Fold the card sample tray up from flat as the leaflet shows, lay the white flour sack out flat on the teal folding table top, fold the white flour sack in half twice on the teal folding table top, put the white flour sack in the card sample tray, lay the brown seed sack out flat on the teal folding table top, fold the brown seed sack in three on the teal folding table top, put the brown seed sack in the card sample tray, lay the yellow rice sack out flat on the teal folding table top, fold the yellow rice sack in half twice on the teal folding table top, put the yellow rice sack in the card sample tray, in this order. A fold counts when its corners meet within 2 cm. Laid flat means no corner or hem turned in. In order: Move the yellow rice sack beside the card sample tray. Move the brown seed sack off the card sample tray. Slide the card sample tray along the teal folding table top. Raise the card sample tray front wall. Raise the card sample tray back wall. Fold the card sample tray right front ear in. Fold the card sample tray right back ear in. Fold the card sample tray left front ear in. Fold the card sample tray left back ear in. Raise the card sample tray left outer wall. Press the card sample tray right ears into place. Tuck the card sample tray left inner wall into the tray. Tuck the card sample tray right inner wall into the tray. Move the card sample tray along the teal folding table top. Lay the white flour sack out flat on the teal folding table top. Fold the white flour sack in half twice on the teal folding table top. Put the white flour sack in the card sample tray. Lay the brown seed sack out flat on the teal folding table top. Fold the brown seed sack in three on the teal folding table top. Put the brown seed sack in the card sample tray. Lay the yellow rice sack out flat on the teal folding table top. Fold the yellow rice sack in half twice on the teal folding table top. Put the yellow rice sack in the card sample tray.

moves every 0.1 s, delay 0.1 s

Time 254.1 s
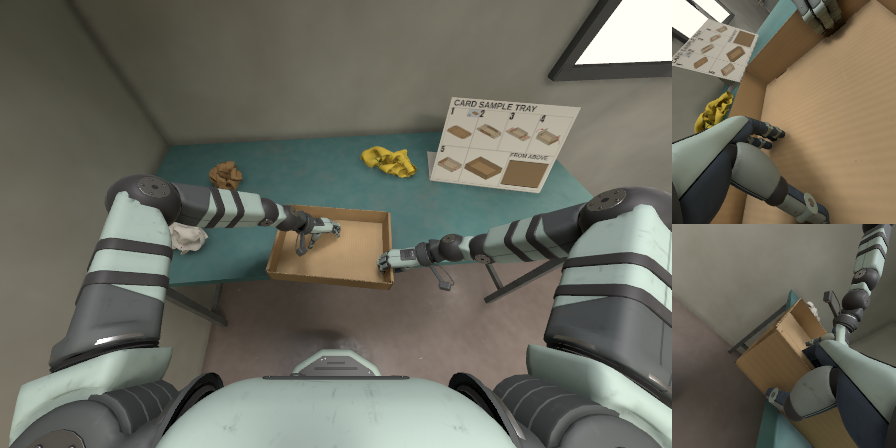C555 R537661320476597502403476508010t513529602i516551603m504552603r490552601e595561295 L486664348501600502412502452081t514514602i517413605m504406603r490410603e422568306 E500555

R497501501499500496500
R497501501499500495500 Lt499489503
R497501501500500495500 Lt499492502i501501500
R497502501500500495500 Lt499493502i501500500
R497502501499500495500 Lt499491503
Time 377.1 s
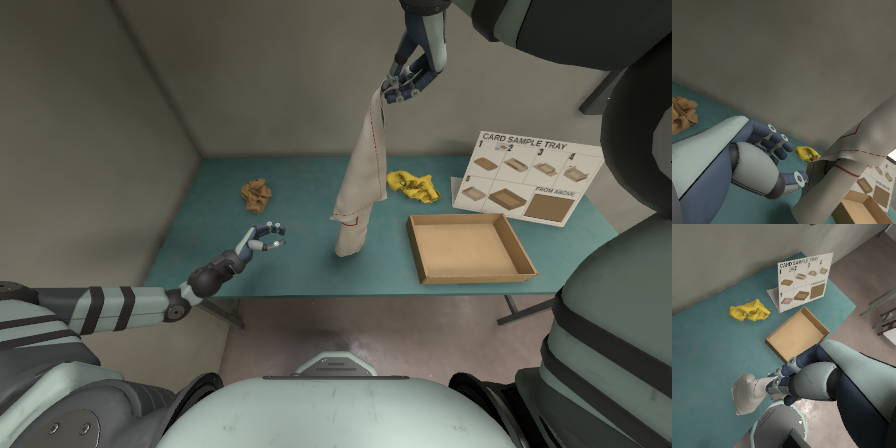C555 R519541346448583522586550513000t514537605i519546607m503539605r489538602e535506265 L461627327598509519519500402027t513480604i518441605m503441605r489441602e379581265 E500555

R507502500501528511500
R504501498499528508500e496503504
R500500498498528507500e490503502
R500500497497528508500
R501500497497528508500e487506505
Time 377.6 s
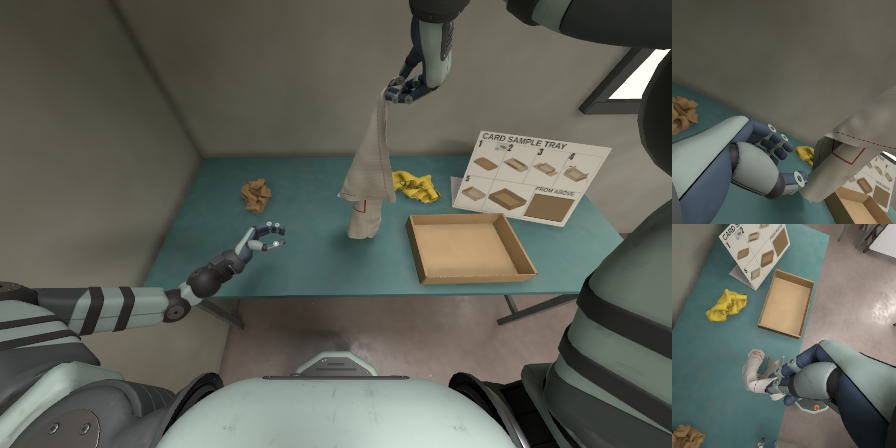C555 R522542348452572550569566471000t514537605i519546607m503539605r489538602e539506268 L460627327598509519519500402027t513480604i518441605m503441605r489441602e379581265 E500555

R501500498497529507500e487506504
R500499497497529507500
R500500497497527508500e491505506
R500501498498520506500
R501501498500513504500e504500502
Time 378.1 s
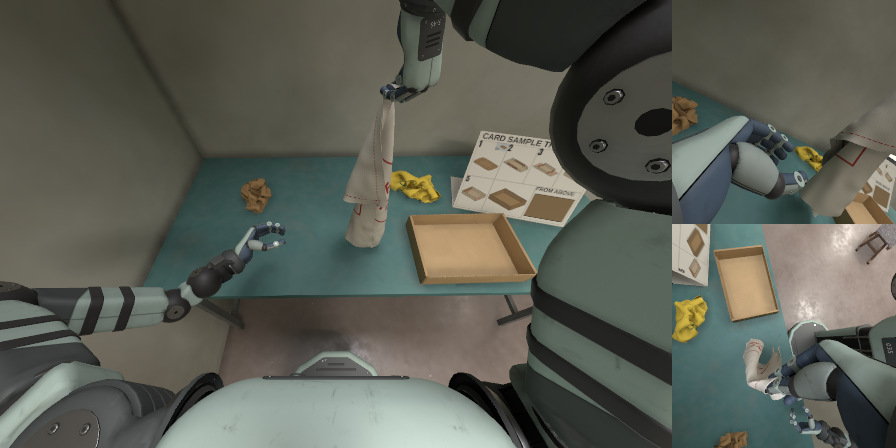C555 R522541348473571566534571438000t514537605i519546607m503539605r489538602e533509270 L461626327598509519519500402027t513480604i518441605m503441605r489441602e379581265 E500555

R501501498502509503500
R502501497502507503500
R502502497502506502500e509498501
R501503498502505502500
R500508498501503502500e514498501
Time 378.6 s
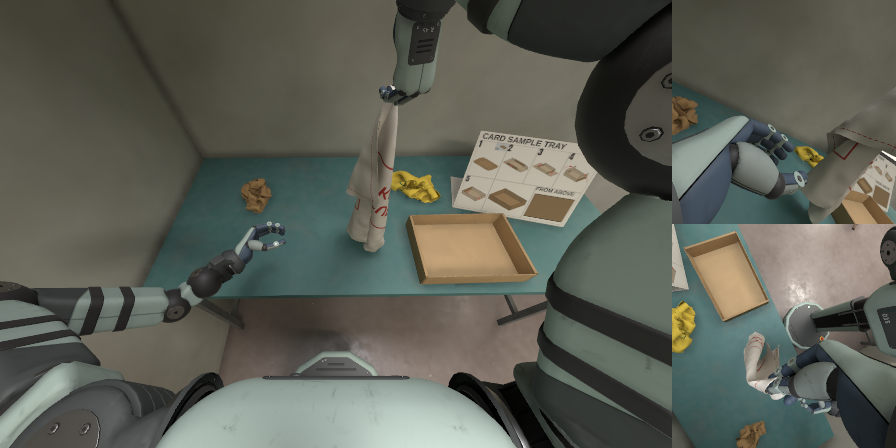C555 R522543348482568571518573434000t514537605i519546607m503539605r489538602e537508270 L461626327598509519519500402027t513480604i518441605m503441605r489441602e379581265 E500555

R501514498500502501500e518499502
R502517498e520499503
R502519498e520500504
R501519498501500500500e518502505
R501517498
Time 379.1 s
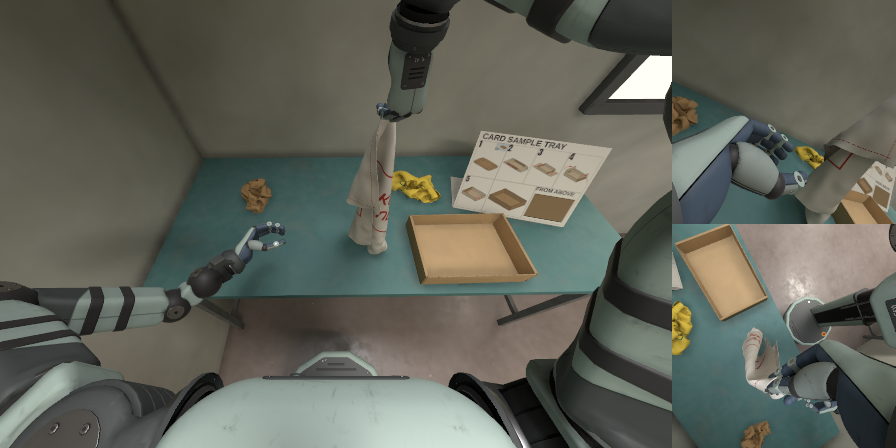C555 R522550348483568572515574434000t514537605i519546607m503539605r489538602e547507271 L461627327598509519519500402027t513480604i518441605m503441605r489441602e379581265 E500555

R500510498
R500503498500500501500
R501500499
hold
hold
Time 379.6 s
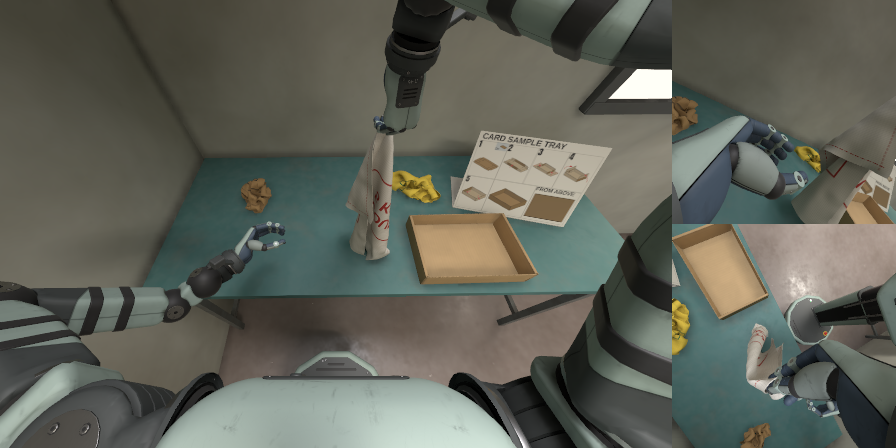C555 R521555348483567572515574434000t514537605i519546607m503539605r489538602e552508273 L461626327598509519519500402027t513480604i518441605m503441605r489441602e379581265 E500555

hold
R502499498
R503500498
hold
hold
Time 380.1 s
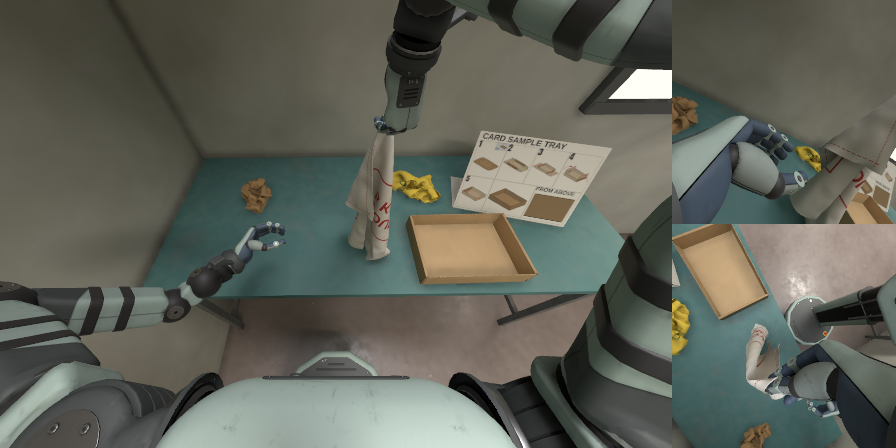C555 R522555348483567572515574434000t514537605i519546607m503539605r489538602e552508273 L461626327598509519519500402027t513480604i518441605m503441605r489441602e379581265 E500555

hold
hold
hold
hold
hold
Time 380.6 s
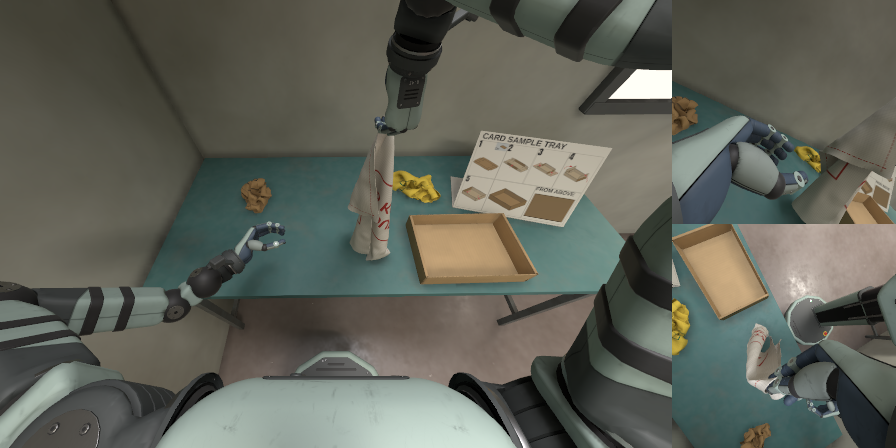C555 R522555348483567572515574434000t514537605i519546607m503539605r489538602e552508273 L461626327598509519519500402027t513480604i518441605m503441605r489441602e379581265 E500555

hold
hold
hold
hold
hold
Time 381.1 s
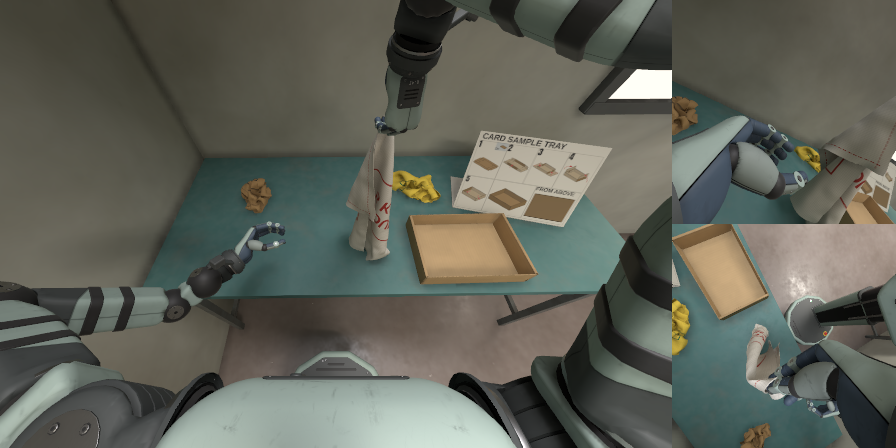C555 R522555348483567572515574434000t514537605i519546607m503539605r489538602e552508273 L461626327598509519519500402027t513480604i518441605m503441605r489441602e379581265 E500555

hold
hold
hold
hold
hold
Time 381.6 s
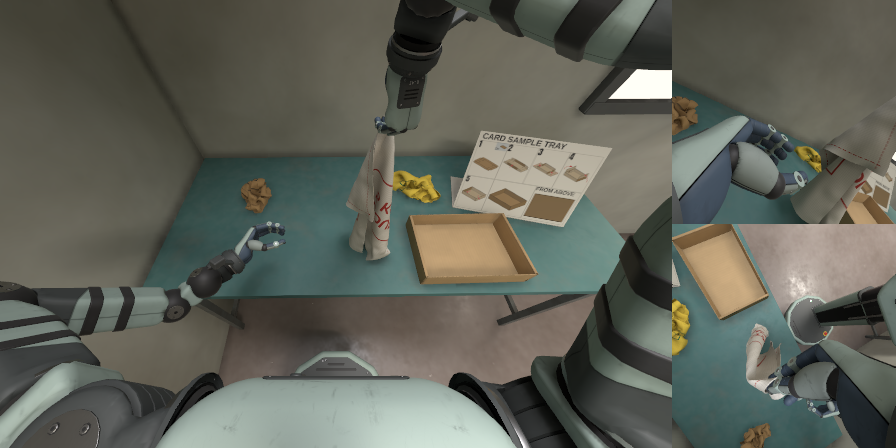C555 R522555348483567572515574434000t514537605i519546607m503539605r489538602e552508273 L461626327598509519519500402027t513480604i518441605m503441605r489441602e379581265 E500555

hold
hold
hold
hold
hold
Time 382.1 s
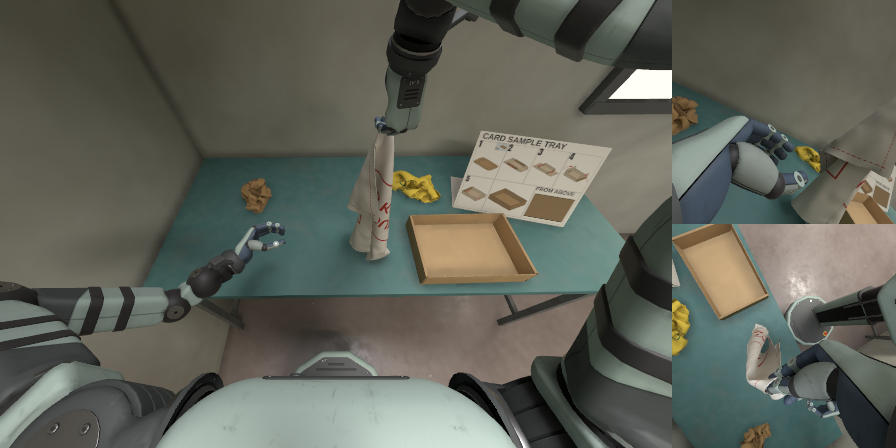C555 R522555348483567572515574434000t514537605i519546607m503539605r489538602e552508273 L461626327598509519519500402027t513480604i518441605m503441605r489441602e379581265 E500555

hold
hold
hold
hold
hold
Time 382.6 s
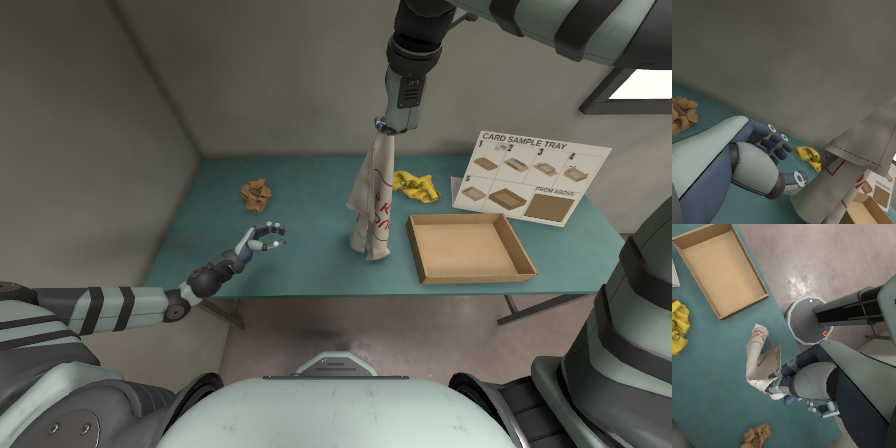C555 R522555348483567572515574434000t514537605i519546607m503539605r489538602e552508273 L461626327598509519519500402027t513480604i518441605m503441605r489441602e379581265 E500555

hold
hold
R492495499500506500500
R483490499500511500500
R479489498501514500500
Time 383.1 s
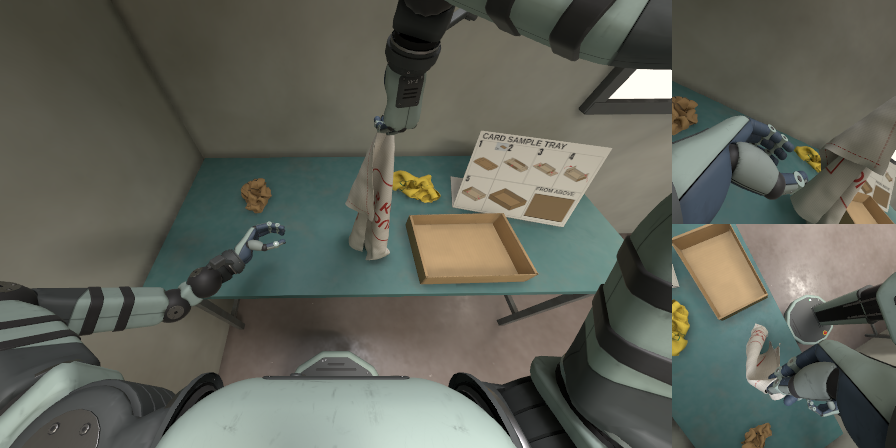C555 R520555348486567572512574434000t514537605i519546607m503539605r489538602e549508273 L460626327598509519519500402027t513480604i518441605m503441605r489441602e378581265 E500555

R479490498501514500500
R482492498500512500500 L503499497500498500500
R485495499500510500500 L508499496501495499500
R489499499501507500500 L513498494501490498500
R492503498501504500500e490504501 L516497492501484497500
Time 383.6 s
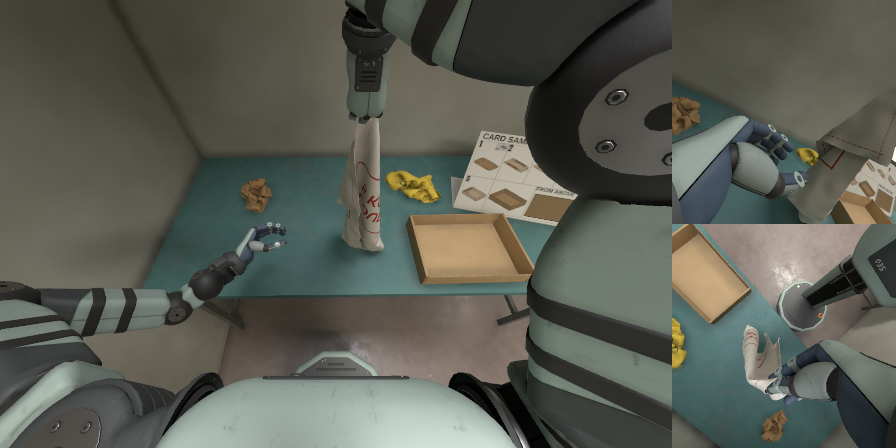C555 R510550347503567574498574433000t514537605i519546607m503539605r489538602e531511273 L462626327597508523523501403027t513480604i518441605m503441605r489441602e380582266 E500555

R493505498500503501500e496502501 L517497491502481497500
R494506498e496502502 L518498491502481497500e523547511
R494506498500502500500e495504503 L517499491501483497500e524551502
R494505498 L514499492501485497500e523551491
R494504498501501500500 L514498493501487497500e523555476
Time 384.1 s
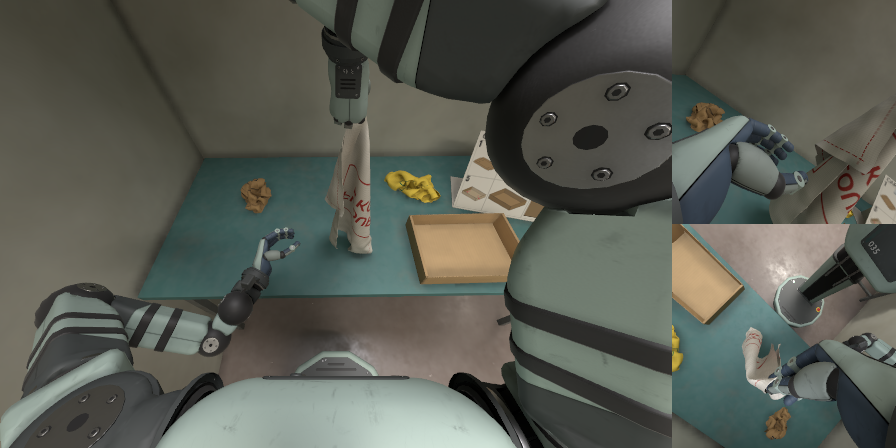C555 R505553347507567574493574433000t514537605i519546607m503539605r489538602e528513273 L470625324586502552552501414027t513480604i518441605m503441605r489441602e389603272 E500555

R495505498501502500500 L514498492501486497500e528559464
R495505498 L514498492502485497500e536557459
R497503498500501501500 L510499495501489498500e531539468
R500501498500501501500 L504500498500495500500
L501499499
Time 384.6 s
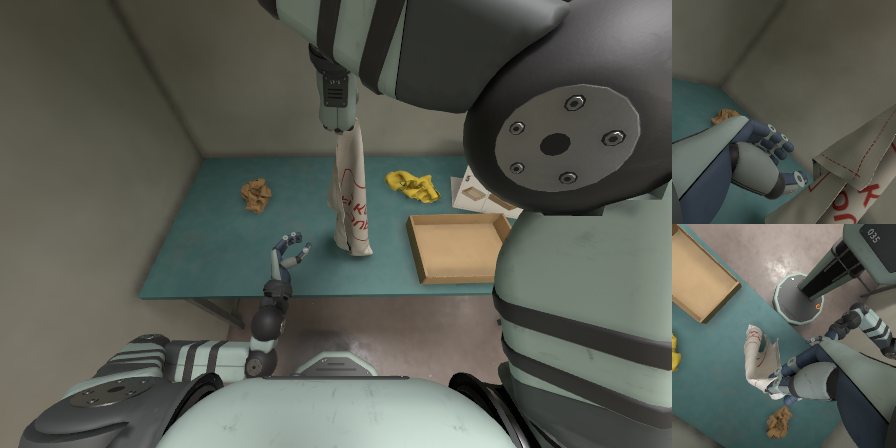C555 R502555347508567574492574433000t514537605i519546607m503539605r489538602e526514274 L476624322570497571571500430027t513480604i518441605m503441605r489441602e405631256 E500555

hold
hold
hold
hold
R502498498 L503499498
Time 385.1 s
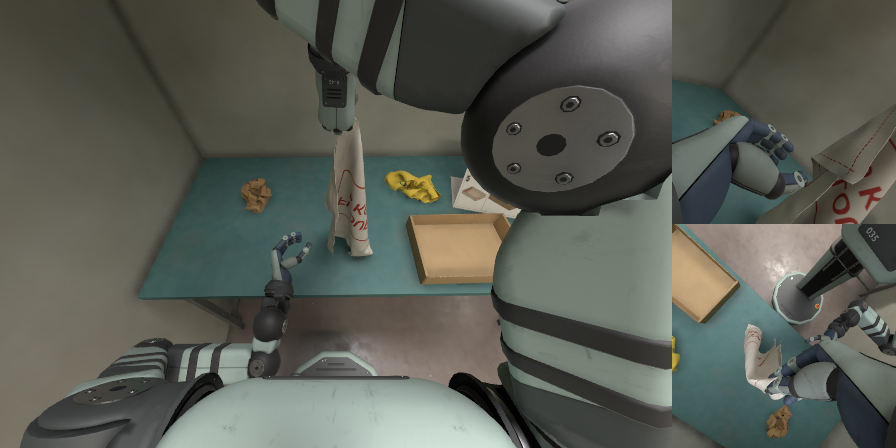C555 R502555347509567574492574433000t514537605i519546607m503539605r489538602e526514274 L476624322570497572572500430027t513480604i518441605m503441605r489441602e406631255 E500555

hold
hold
hold
hold
hold
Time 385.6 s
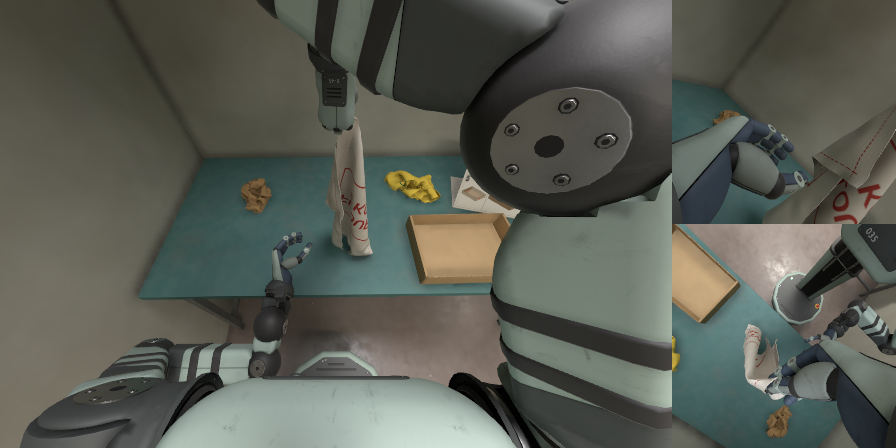C555 R502555347509567574492574433000t514537605i519546607m503539605r489538602e526514274 L477624322570497572572500430027t513480604i518441605m503441605r489441602e406631255 E500555

hold
hold
hold
hold
hold
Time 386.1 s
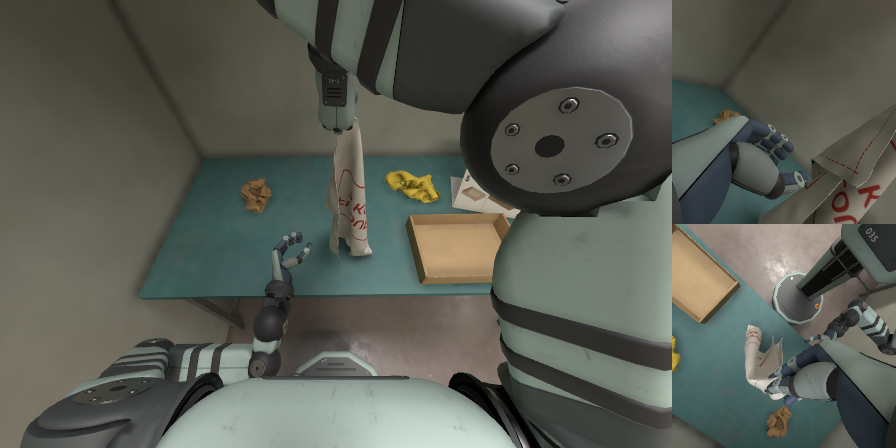C555 R502555347509567574492574433000t514537605i519546607m503539605r489538602e526514274 L477624322570497572572500430027t513480604i518441605m503441605r489441602e406631255 E500555

hold
hold
hold
hold
hold
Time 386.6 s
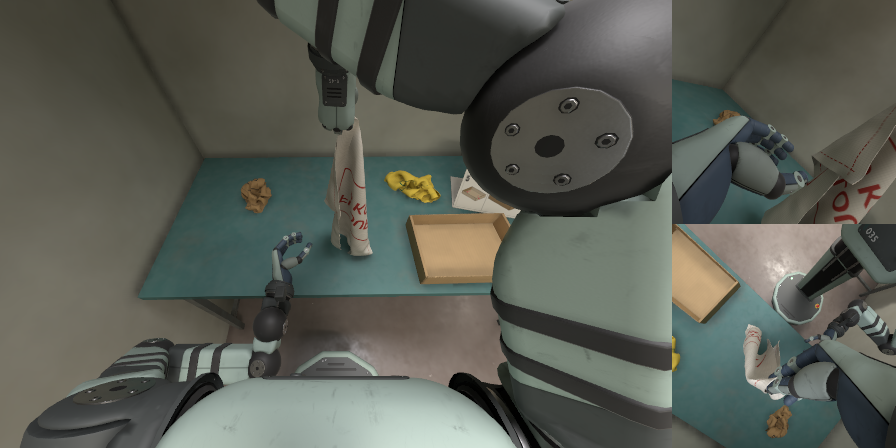C555 R502555347509567574492574433000t514537605i519546607m503539605r489538602e526514274 L477624322570497572572500430027t513480604i518441605m503441605r489441602e406631255 E500555

hold
hold
hold
hold
hold
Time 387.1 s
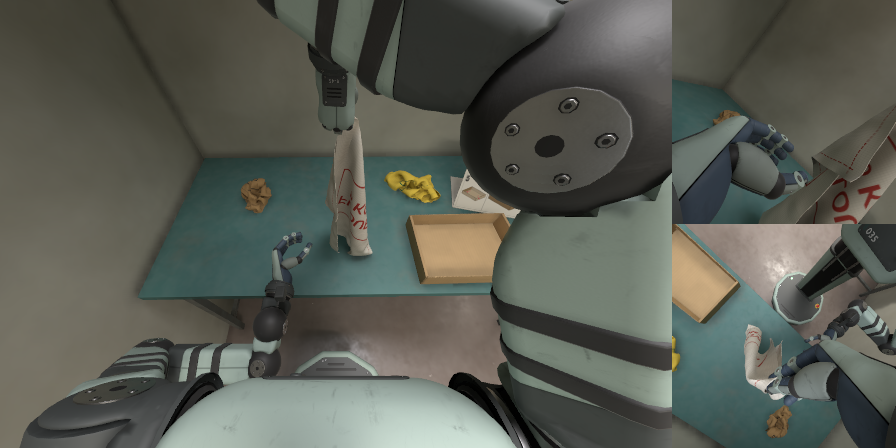C555 R502555347509567574492574433000t514537605i519546607m503539605r489538602e526514274 L477624322570497572572500430027t513480604i518441605m503441605r489441602e406631255 E500555

hold
hold
hold
hold
hold
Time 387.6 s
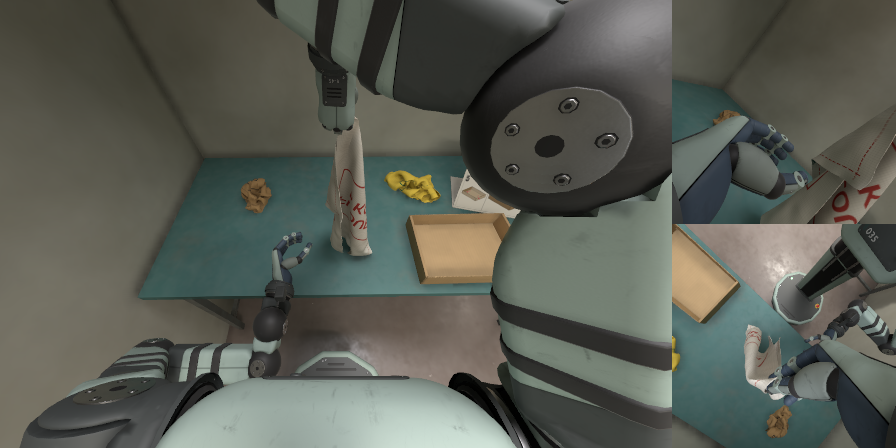C555 R502555347509567574492574433000t514537605i519546607m503539605r489538602e526514274 L477624322570497572572500430027t513480604i518441605m503441605r489441602e406631255 E500555

hold
hold
hold
hold
hold
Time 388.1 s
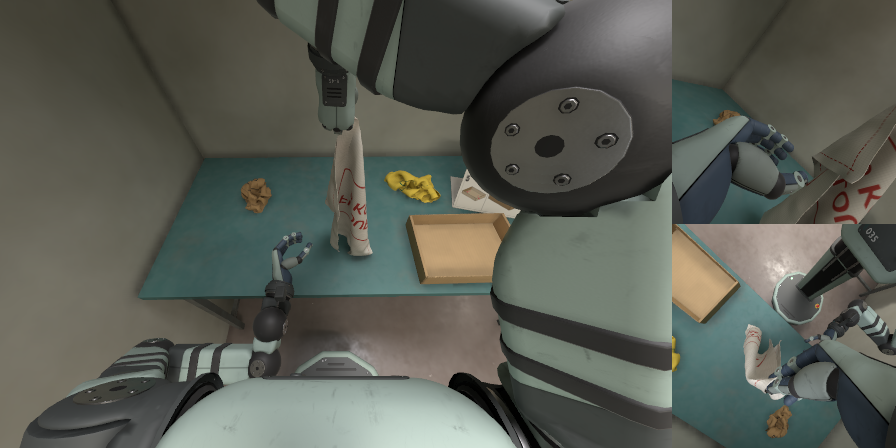C555 R502555347509567574492574433000t514537605i519546607m503539605r489538602e526514274 L477624322570497572572500430027t513480604i518441605m503441605r489441602e406631255 E500555

hold
hold
hold
hold
hold
hold
